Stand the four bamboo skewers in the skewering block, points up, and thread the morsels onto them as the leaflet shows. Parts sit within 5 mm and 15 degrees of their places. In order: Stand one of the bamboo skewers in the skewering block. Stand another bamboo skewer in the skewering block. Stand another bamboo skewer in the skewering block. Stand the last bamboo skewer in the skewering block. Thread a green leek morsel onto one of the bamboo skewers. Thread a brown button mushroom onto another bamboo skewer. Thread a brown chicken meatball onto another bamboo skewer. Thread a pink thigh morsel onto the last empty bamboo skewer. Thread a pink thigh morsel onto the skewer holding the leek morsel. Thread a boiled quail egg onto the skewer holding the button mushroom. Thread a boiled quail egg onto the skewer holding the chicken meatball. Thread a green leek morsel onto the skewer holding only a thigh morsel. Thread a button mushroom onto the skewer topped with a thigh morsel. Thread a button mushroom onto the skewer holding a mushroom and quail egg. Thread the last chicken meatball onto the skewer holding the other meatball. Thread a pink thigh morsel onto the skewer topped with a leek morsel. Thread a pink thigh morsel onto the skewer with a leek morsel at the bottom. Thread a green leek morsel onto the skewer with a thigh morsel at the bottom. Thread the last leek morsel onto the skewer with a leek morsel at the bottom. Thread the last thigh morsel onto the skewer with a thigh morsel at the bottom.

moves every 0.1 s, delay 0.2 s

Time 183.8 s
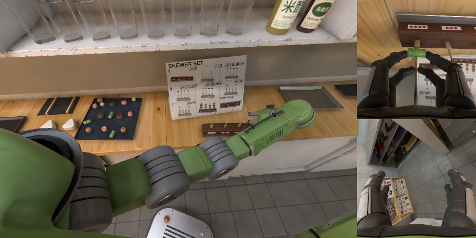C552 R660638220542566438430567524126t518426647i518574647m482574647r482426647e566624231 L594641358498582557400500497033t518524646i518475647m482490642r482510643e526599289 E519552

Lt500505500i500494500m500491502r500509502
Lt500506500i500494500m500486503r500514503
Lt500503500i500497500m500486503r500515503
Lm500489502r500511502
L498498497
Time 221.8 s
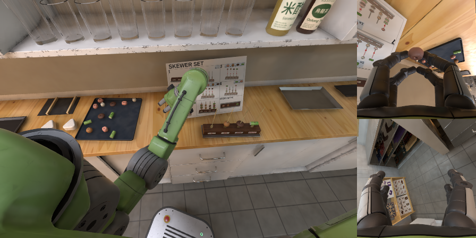C552 R660639220542566438430568524126t518426647i518574647m482574647r482426647e567625231 L489623366457582539431499427025t518519647i518477647m482493643r482507643e477609286 E519552

L559475489500531499500
L558476489500531499500
L555481489500529499500
L549486490500527499500
L540492492500522499500
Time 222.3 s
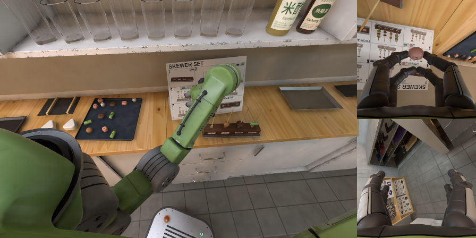C552 R660639220542566438430568524126t518426647i518574647m482574647r482426647e567625231 L521610361484582555404499474025t518518647i518477647m482493643r482507643e486605284 E519552

L530497494500517500500
L519500496500511500500
L511500497500507499500
Lt500490496i499515495m500499500r500501500
Lt500493498i499511497m500496502r500504502
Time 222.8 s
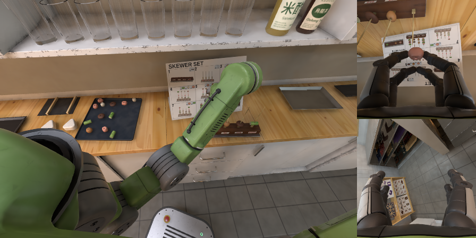C552 R660639220542566438430567524126t518426647i518574647m482574647r482426647e567625231 L541606357504582557400499508025t518518647i518477647m482493643r482507643e492604284 E519552

Lt501494498i499509498m500494502r500506502
L499500500i499510498
hold
Li499510497r500501500
hold
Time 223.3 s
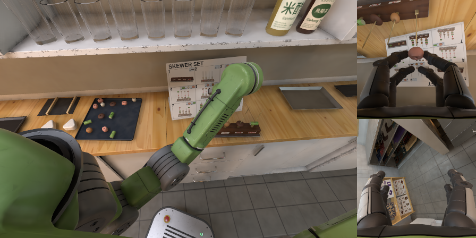C552 R660639220542566438430567524126t518426647i518574647m482574647r482426647e567625231 L542606357506582557401500511026t519519647i518477647m482488644r482512644e492605285 E519552

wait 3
L498499499
hold
hold
L498499500
Le494493495
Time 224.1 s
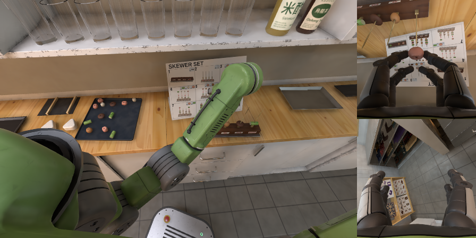C552 R660639220542566438430567524126t518426647i518574647m482574647r482426647e567625231 L542606357506582557401500511026t519519647i518477647m482487645r482513644e492605284 E519552

Le494493495
hold
hold
L499502501
L499505503
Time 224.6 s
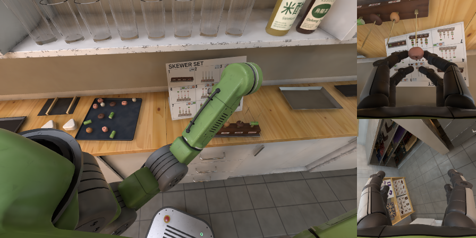C552 R660639220542566438430567524126t518426647i518574647m482574647r482426647e567625231 L542606357506582557401500511026t519519647i518477647m482487645r482513644e491603284 E519552

L499507502
L499507501
L499506500
L498505499
L498505499
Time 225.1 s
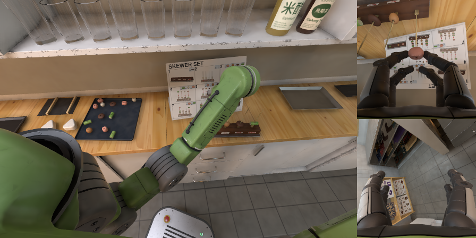C552 R660639220542566438430567524126t518426647i518574647m482574647r482426647e567625231 L542609358506582557401500511026t519519647i518477647m482487645r482513644e491605284 E519552

L499504499
L499502500
hold
Lt499493498i501510497
Li501510497
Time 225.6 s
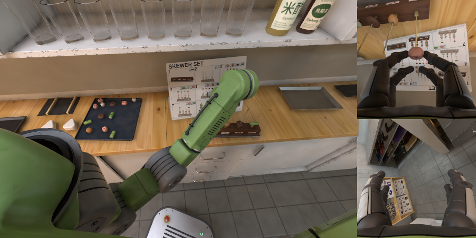C552 R660639220542566438430567524126t518426647i518574647m482574647r482426647e567625231 L542612358506582557401500511026t519519647i518477647m482487645r482513644e490606284 E519552

L499501499i501510497
L499507498i501510497
L499516498i501510497
L498527498i501510497
L498536498i501510497e491520492
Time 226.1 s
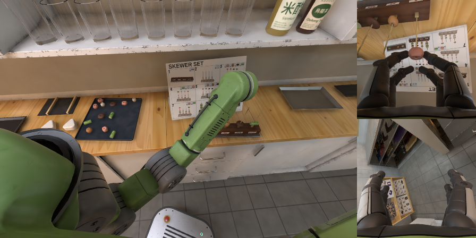C552 R660639220542566438430567524126t518426647i518574647m482574647r482426647e567625231 L542614358506582557401500511026t518519647i518477647m482487645r482513644e490607283 E519552

L498541498i501510497e489520491
L499541498i501510497
L499537498i501510497
L499532499t500495498i501507498
L499523499t500498499i500503499
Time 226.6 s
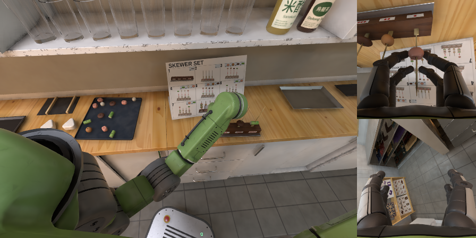C552 R660638220542566438430567524126t518426647i518574647m482574647r482426647e567624231 L542632357506582557401500511026t518519647i518477647m482487645r482513644e486616280 E519552

L499514499t500501500i500499500
L499505499t500501500i500499500m500498500r500502500
Lt500502500i500498500m500497500r500503500
Lt500502500i500498500m500496500r500504500
Lt500506500i500495500m500493501r500507501
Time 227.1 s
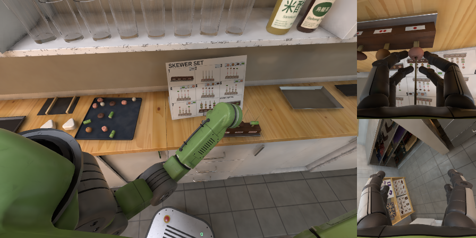C552 R660638220542566438430567524126t518426647i518574647m482574647r482426647e567624231 L542641357506582557401500511029t518521648i518475647m482486645r482514644e483621278 E519552

Lt500508499i500493499m500489501r500511501
Lt500506499i500496499m500490501r500510501
Li500500499m500492501r500508501
L498499497i500502500
L498496488t500499500
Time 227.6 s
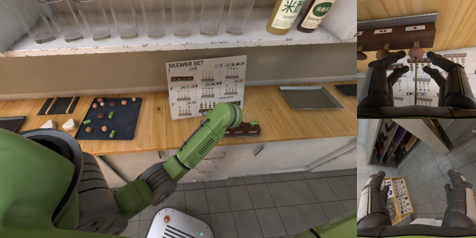C552 R660638220542566438430567524126t518426647i518574647m482574647r482426647e567624231 L542641357506582557401500511043t518529647i518470647m482475646r482525645e483621278 E519552

L497493478t500501500i500499500m500497501r500503501
L494490469500497500500i500499500
L491490464500494500500
L485494470501489500500
L477500481501483500500
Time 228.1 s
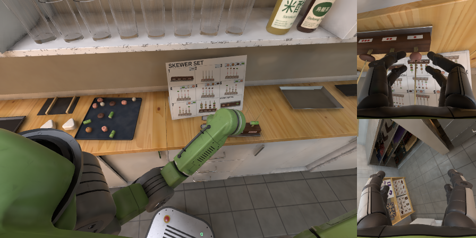C552 R660638220542566438430567524126t518426647i518574647m482574647r482426647e567624231 L541638347505582557400500509043t518530647i518470647m482470647r482529647e481622274 E519552

L464505495500477499500
L454507505500472500500
L444506512500470500500
Re500501500 L439505515500469501500e489494502
L436505517500469501500
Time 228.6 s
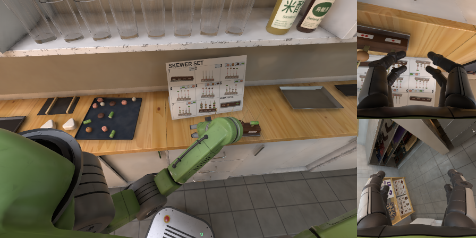C552 R660638220542566438430567524126t518426647i518574647m482574647r482426647e567624231 L524639342485581556404501473044t518530647i518470647m482470647r482530647e476622269 E519552

L437505517500470501500
L436505517500471501500
L436504517500471502500
L435503516500471502500
L434502515500472501500
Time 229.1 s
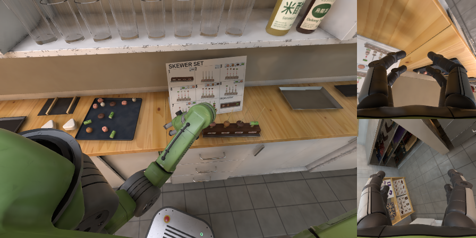C552 R660639220542566438430567524126t518426647i518574647m482574647r482426647e567625231 L491643351458581541431500428044t518530647i518470647m482470647r482530647e471621271 E519552

L434501512500473501500
Re500501500 L433501509500473501500e491492516
Re500502500 L433500507500473501500e489491517
Re501502500 L432500505500473501500e488493519
L433499502501474501500e486495520
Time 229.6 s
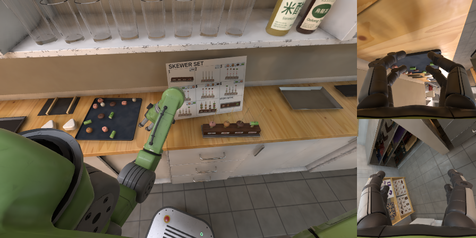C552 R660639220542566438430567524126t518426647i518574647m482574647r482426647e567626231 L457644357443581515473499404044t518530647i518470647m482470647r482530647e467619279 E519552

Re501501500 L432499500501474501500e484494520
L432498499501474500500
L433498497501474500500
L439497496501476500500
L446498495501478500500
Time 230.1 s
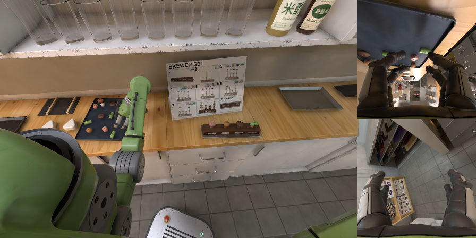C552 R660639220542566438430568524126t518426647i518574647m482574647r482426647e568626231 L423644357443581488520499402044t518530647i518470647m482470647r482530647e459616289 E519552

L456499495501483500500
L467502495501487500500
L481505497501493500500
L493507498501497500500
L499505499
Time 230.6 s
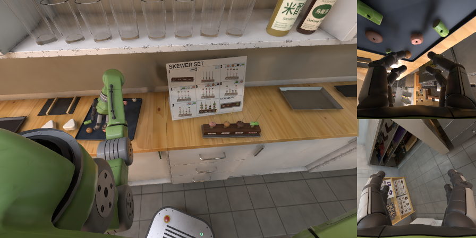C552 R660639220542566438430568524126t518426647i518574647m482574647r482426647e568626231 L401645355450582471550500413044t518530647i518470647m482470647r482530647e449612299 E519552

L500502499
hold
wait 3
L501499499
hold
hold
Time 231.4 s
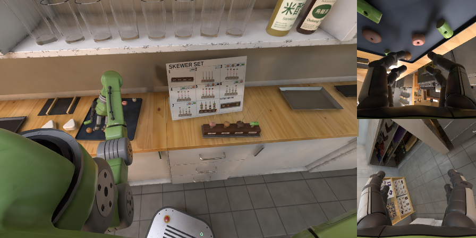C552 R660639220542566438430568524126t518426647i518574647m482574647r482426647e568626231 L400647355450582471551500414044t518530647i518470647m482470647r482530647e448613300 E519552

hold
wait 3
L500509498500499500500
L500518497e501508498
L500521497e501508497
L500519498t500497500i500503500m500504500r500497500
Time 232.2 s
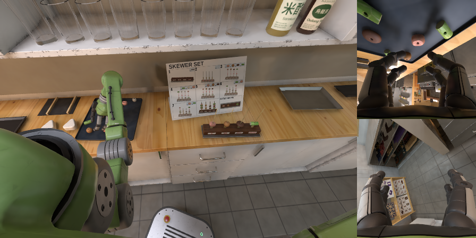C552 R660639220542566438430568524126t518426647i518574647m482574647r482426647e568626231 L400648354450582471551500414044t518530647i518470647m482470647r482530647e448614300 E519552

L500514499t500492500i500508500m500509500r500491500
L500508499t500488500i500512500m500513500r500488500
L500503499t500488500i500512500m500512500r500487500
Lt500498499i500504499m500505499r500496499
Lt500496498i500508497m500506497r500495497
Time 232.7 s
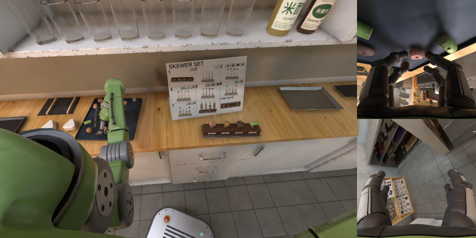C552 R660639220542566438430568524126t518426647i518574647m482574647r482426647e568626231 L400656354451582470552500414030t518523647i518477647m482477647r482523647e448618298 E519552

Lt500492496i500514494m500509495r500492495
Lt500493497i500511496m500506497r500494497
Lt500491497i500512496m500505498r500494498
Li500512497m500502500r500498500
hold
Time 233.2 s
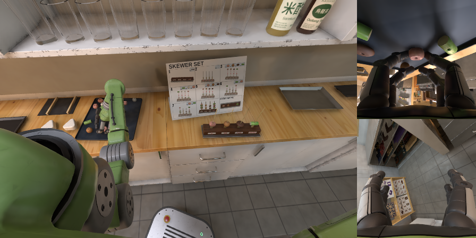C552 R660639220542566438430568524126t518426647i518574647m482574647r482426647e568626231 L400657354451582470551500414027t518522646i518479646m482489643r482511643e448618298 E519552

L500498499
L501488500500501500500
L504476501500503500500
L518472502500508500500
L535475504500514500500
